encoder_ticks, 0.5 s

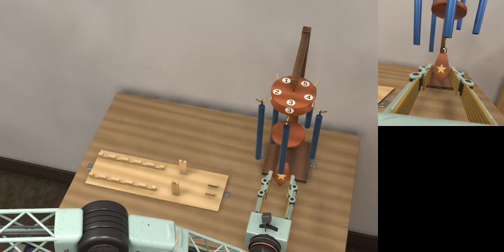R joints 69 91 40 101 72 -131, 738 -966 848, 100 0 -5, 0 -100 -1, 54. Torso joints 166. Camera -459 -1065 2414, 64 21 -74, 27 -96 -3
2834,3084,2498,3202,2870,558,54,166

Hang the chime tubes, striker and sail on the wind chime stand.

2830,3096,2482,3208,2865,559,44,166
